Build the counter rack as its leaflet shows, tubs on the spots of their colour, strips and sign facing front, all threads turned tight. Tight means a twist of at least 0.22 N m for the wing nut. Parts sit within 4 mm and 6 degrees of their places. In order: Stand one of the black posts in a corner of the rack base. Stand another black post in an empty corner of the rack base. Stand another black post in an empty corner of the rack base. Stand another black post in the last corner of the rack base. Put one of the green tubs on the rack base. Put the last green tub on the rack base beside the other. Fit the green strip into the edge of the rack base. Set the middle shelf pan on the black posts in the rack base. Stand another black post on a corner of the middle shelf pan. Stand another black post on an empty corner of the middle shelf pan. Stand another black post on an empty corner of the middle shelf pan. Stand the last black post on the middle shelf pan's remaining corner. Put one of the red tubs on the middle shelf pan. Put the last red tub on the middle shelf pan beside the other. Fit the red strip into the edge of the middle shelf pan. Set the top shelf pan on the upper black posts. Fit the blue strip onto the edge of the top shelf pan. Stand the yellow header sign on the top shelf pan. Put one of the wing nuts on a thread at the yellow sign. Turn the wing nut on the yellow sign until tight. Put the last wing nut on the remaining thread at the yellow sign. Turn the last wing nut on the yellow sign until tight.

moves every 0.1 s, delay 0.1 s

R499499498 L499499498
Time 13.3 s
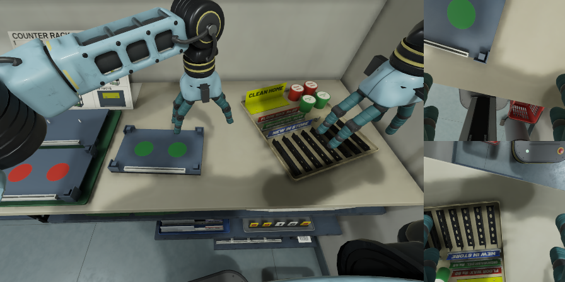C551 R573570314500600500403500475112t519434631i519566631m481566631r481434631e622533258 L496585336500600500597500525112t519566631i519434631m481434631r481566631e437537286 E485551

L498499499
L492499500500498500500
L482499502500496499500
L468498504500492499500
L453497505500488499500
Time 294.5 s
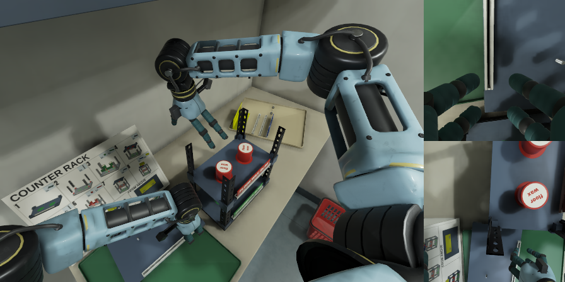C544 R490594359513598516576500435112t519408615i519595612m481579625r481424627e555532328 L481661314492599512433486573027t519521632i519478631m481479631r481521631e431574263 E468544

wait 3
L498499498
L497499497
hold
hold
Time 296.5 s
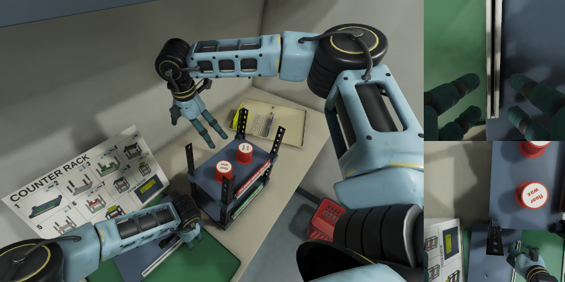C544 R490594359513598516576500435112t519408615i519595612m481579625r481424627e555532328 L480675314492599511433487573027t519521632i519478631m481479631r481521631e436582261 E468544

hold
hold
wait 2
Lt500494500i500505500m500505500r500495500
hold
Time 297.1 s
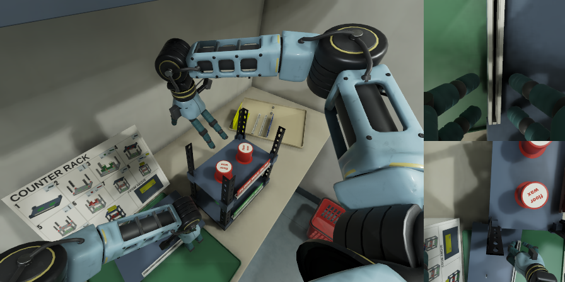C544 R490594359513598516576500435112t519408615i519595612m481579625r481424627e555532328 L480676314492599511433487573027t519521632i519478631m481479631r481521631e437583261 E468544

Lt500494500i500505500m500505500r500494500
Lt500493500i500505500m500505500r500494500
Lt500494500i500505500m500505500r500495500
Lt500493499i500505500m500505500r500495500
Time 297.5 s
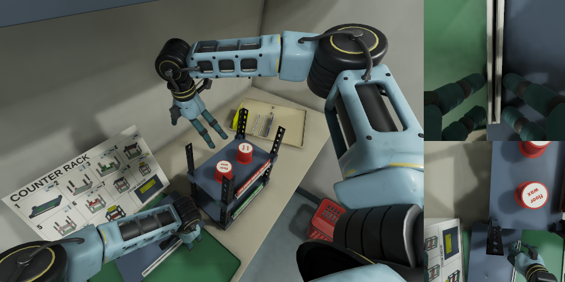C544 R490594359513598516576500435112t519408615i519595612m481579625r481424627e555532328 L480676314492599511433486573015t519515632i519484631m481484631r481515631e437583261 E468544

Lt500493499i500505500m500505500r500495500
Lt500497499i500502499m500502499r500498499
Lt500489495i500515493m500515493r500486493
Lt500481489i500527484m500528484r500473484
Lt500475485i500535477m500535477r500466477
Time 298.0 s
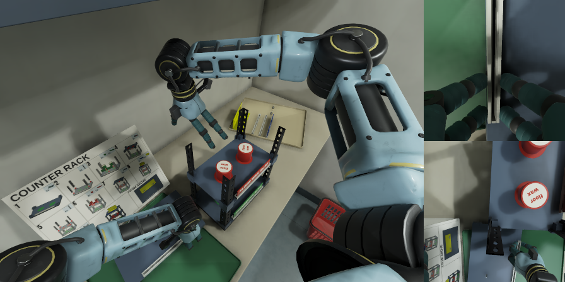C544 R490594359513598516576500435112t519408615i519595612m481579625r481424627e555532328 L480676314492599511433486573008t519511632i519487631m481487631r481511631e437583261 E468544

Lt500476486i500534478r500467478
Li500533479
Lt500477487r500468479
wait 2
L499498498
L499496497501500499500
L498493497503500497500
L497490497504500496500
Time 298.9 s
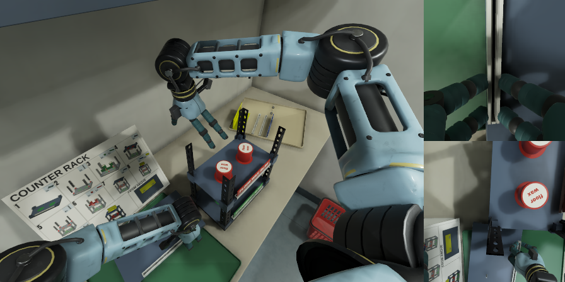C544 R490594359513598516576500435112t519408615i519595612m481579625r481424627e555532328 L480676313492599511433487573006t519510631i519488631m481488631r481510630e436583261 E468544

L497489497504500496500
L497490497504499497500
hold
hold
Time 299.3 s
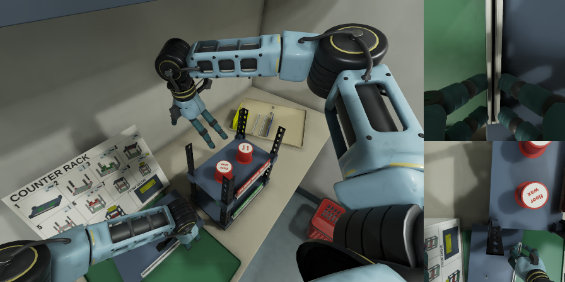C544 R490594359513598516576500435112t519408615i519595612m481579625r481424627e555532328 L479673313496599515432486572005t519510631i519488631m481488631r481510630e431581260 E468544

L500498498501500499500
hold
hold
hold
L500498497
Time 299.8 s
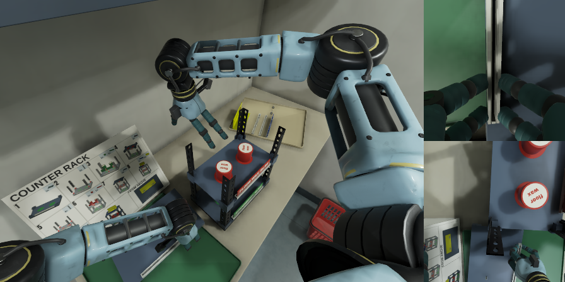C544 R490594359513598516576500435112t519408615i519595612m481579625r481424627e555532328 L479673313497599516432486572005t519510631i519488631m481488631r481510630e430581260 E468544

L500498494500501500500
L500498490500502500500
L500498486500504499500
L501498480501506499500
L502498476501508499500e487494498
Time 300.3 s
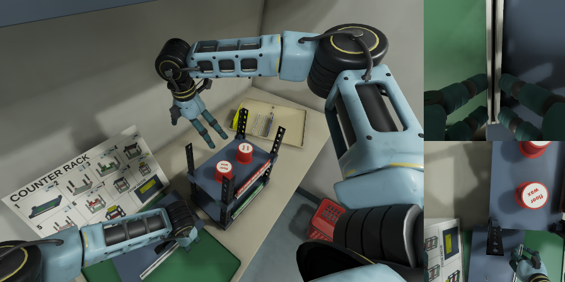C544 R490594359513598516576500435112t519408615i519595612m481579625r481424627e555532328 L479673311497599516434487574005t519510631i519489631m481488631r481510630e429580260 E468544

L503498471501511500500
L504498468500513500500
L504498467500514500500
L504499467500515500500
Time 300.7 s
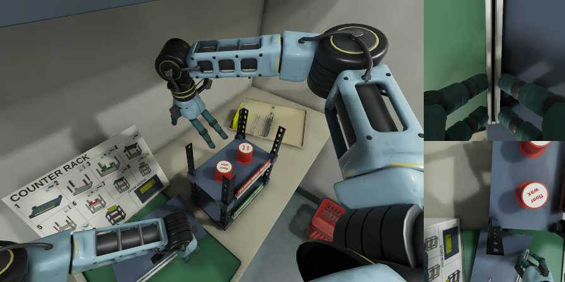C544 R490594359513598516576500435112t519408615i519595612m481579625r481424627e556532328 L480672303499599517442486580005t519510631i519488631m481488631r481510630e425579259 E468544

L503499468500516500500
L502499469500516500500
L501499471500516500500
L500499472500516500500
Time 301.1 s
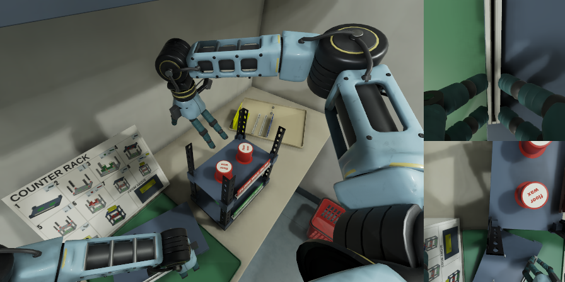C544 R490594359513598516576500435112t519408615i519595612m481579625r481424627e555532328 L481672294502599517455486588005t519510631i519488631m481489631r481510631e421577258 E468544

L499499473500516500500
L498499473500516500500
L497499474500516500500e491492498
L496499475500516500500e492491499
